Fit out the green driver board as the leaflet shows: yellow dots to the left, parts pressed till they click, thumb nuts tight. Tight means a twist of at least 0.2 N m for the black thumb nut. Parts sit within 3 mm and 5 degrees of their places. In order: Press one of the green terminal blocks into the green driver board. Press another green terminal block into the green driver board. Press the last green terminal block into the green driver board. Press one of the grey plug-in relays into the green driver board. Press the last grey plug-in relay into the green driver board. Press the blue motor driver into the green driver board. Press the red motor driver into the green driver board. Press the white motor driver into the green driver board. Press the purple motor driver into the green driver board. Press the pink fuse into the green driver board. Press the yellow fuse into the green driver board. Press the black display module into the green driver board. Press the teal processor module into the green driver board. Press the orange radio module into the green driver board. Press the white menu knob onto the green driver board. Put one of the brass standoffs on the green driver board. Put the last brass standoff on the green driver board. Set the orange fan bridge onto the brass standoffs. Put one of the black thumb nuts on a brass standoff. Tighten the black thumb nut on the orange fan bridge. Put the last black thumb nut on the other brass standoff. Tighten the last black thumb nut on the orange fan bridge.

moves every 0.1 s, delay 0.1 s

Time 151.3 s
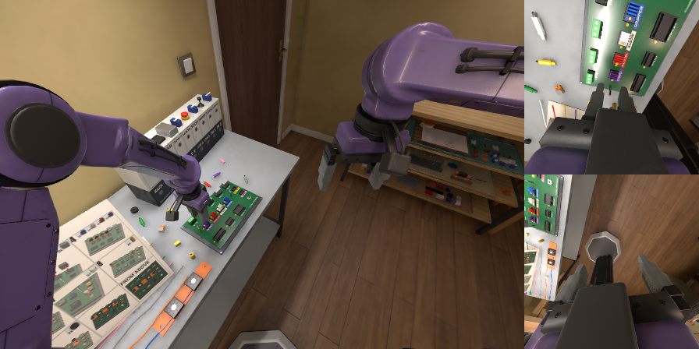C547 R543577316500600500600500505094e607521262 L448645340500600500590500456029e441526289

L469452473498475500500
L465455470497472500500
L462457469497470500500
L459460468496469500500
L457463468496469500500
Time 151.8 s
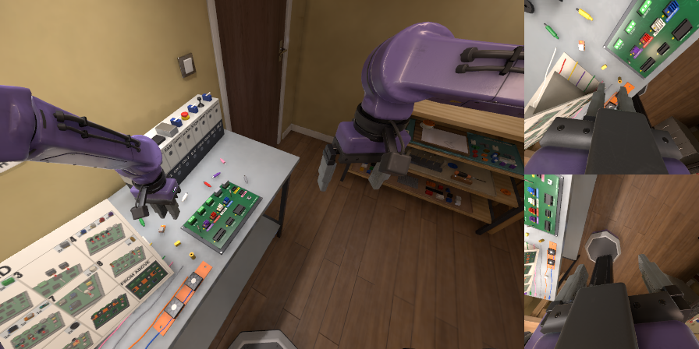C547 R543577316500600500600500505094e607521262 L433623327500600497600500497026e437511271

L455466468497470500500
L453468469497471500500
L450469469498471500500e504491474
L449470470498471499500e518495485
L449472470498471499500e523498494
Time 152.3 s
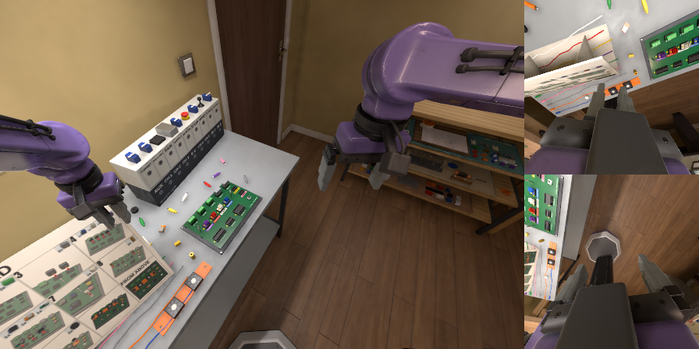C547 R543577316500600500600500505094e607521262 L411608313504600494590499544026e435503255

L449474470498471500500e517500500
L447477470498471500500e512503507
L445481469498471500500e509506518
L443485470499471500500e503509526
L442489471499472501500e493510530
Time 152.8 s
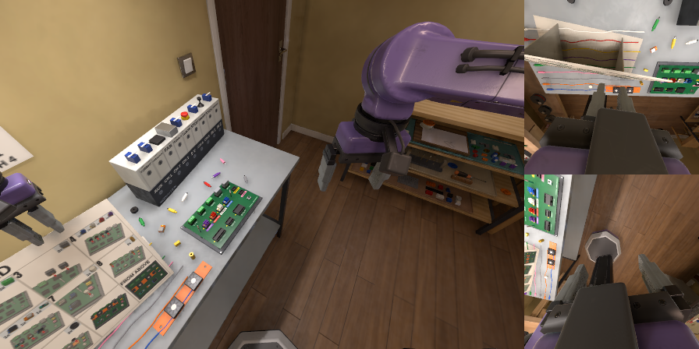C547 R543577316500600500600500505094e607521262 L387597299508600495561499579026e442504255

L441494472498472500500e480511529
L440498473498472500500e466511522
L440502473498472499500e456511515
L440507473498472499500
L441511472498471498500
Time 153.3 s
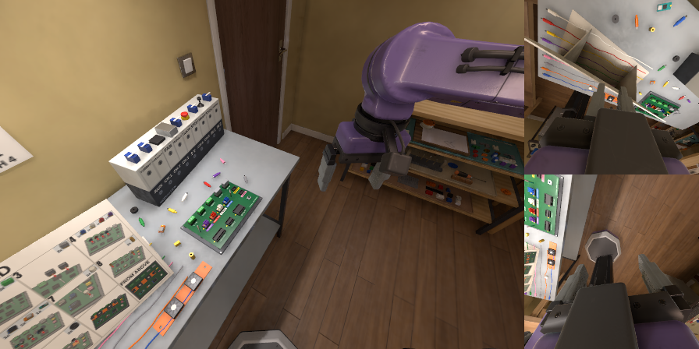C547 R543577316500600500600500505094e607521262 L360595286512599498520500598026e430508265

L442515471498471498500
L445520470499471498500
L448525469499471497500
L452530468500471496500
L456534467501471496500
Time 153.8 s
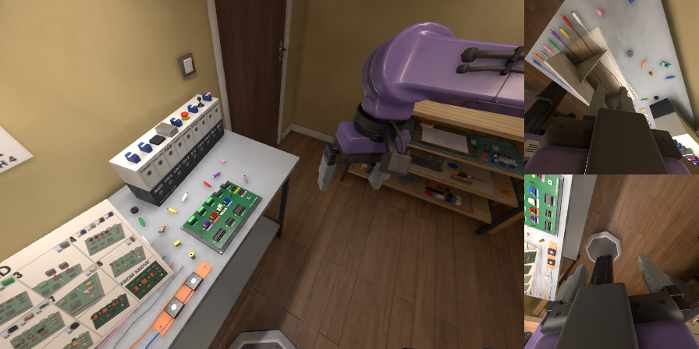C547 R543577316500600500600500505094e607521262 L335604273518598503474502597026e405516265

L461539467502470496500
L466544469502470495500e457535483
L474550472504469495500e461536482
L481555475505470495500
L487558478507470496500
